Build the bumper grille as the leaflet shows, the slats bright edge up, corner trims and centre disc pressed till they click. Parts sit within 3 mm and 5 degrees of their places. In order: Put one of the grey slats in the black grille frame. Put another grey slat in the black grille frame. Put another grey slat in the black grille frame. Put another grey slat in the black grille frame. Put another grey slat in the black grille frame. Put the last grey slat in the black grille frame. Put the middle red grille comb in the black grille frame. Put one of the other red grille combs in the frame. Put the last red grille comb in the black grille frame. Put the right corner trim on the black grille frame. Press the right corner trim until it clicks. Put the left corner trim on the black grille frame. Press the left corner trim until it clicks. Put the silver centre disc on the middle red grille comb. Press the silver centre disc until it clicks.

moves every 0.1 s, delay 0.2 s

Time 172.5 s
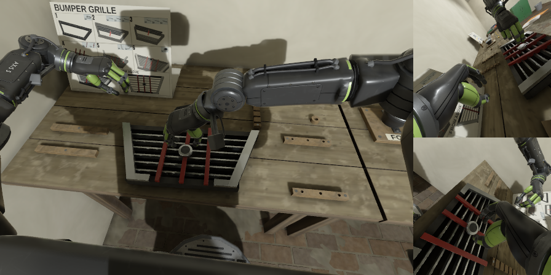C555 R483609322501600508400500506042t516519624i523579625m506572626r490540566l479539560e579544305 L428605370542591503410542494024t515473624i524434626m506434625r490460566l479461560e393566297 E506555

R529476490
R541480486
R548482484
R549483483e545496470
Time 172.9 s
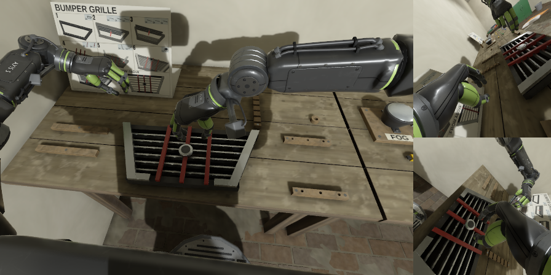C555 R492597319501600508400500506037t515521624i524573625m506572626r490540566l479539560e587536301 L428605371542591503410542494024t515473624i524434626m506434625r490460566l479461560e393566298 E506555

R546485483e539496469
R536488486e529499474
R525491491499500500500e519500481
R512496496e509501491
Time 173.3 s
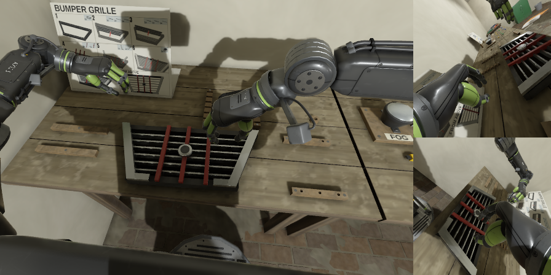C555 R512590312501600509400500506036t515521624i524573625m506572626r490540566l479539560e606534288 L427604371542591503410542494024t515473624i524434626m506434625r490460566l479461560e392566298 E506555

R504499498
hold
hold
hold
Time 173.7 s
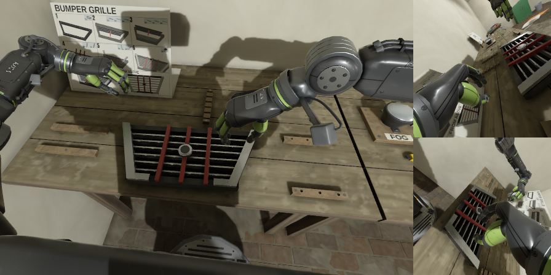C555 R517589311500600508400500506036t515521624i524573625m506572626r490540566l479539560e612534283 L428605371542591503410542494024t515473624i524434626m506434625r490460566l479461560e393567298 E506555

R501499499
hold
hold
hold
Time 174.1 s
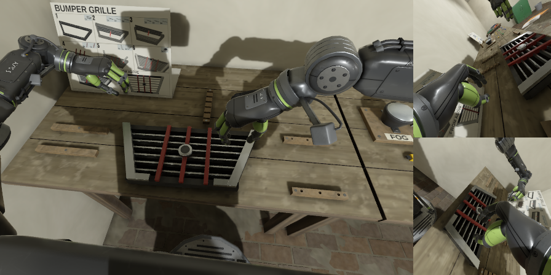C555 R517589311501600508400500506036t515521624i524573625m506572626r490540566l479539560e612534283 L428605371542591503410542494024t515473624i524434626m506434625r490460566l479461560e393566298 E506555

hold
hold
hold
hold
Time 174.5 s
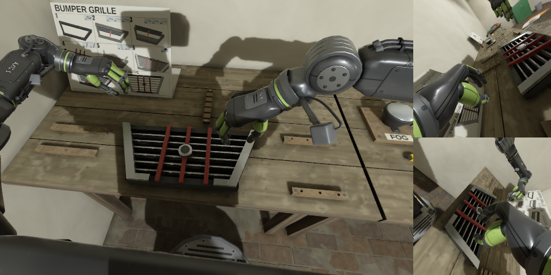C555 R517589311501600508400500506036t515521624i524573625m506572626r490540566l479539560e612534283 L427605371542591503410542494024t515473624i524434626m506434625r490460566l479461560e393566298 E506555

done
